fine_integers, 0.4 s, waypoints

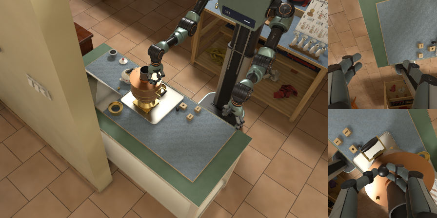R 661 -194 310, 0 0 -100, 83 -56 0, 16, tips 0 -17 145, 12 17 146, -12 16 146. L 661 333 381, 1 1 -100, -27 -96 -1, 92, tips 0 55 145, 12 -55 146, -12 -54 147. Base. Camera 1618 608 1664, -48 -37 -80, -64 77 4
66110,-19394,30968,-27715,-14728,51,1603,0,-1689,14466,1152,1676,14599,-1151,1573,14586,66076,33267,38080,-31062,4263,-102,9245,0,5510,14528,1151,-5467,14606,-1152,-5424,14656,0,0,0

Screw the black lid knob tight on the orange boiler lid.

66102,-19438,31050,-27745,-14663,49,2300,0,-1988,14495,1152,1950,14637,-1151,1890,14614,66085,33252,38117,-31133,4127,-30,9206,0,5558,14530,1152,-5491,14631,-1151,-5475,14659,-30,69,1
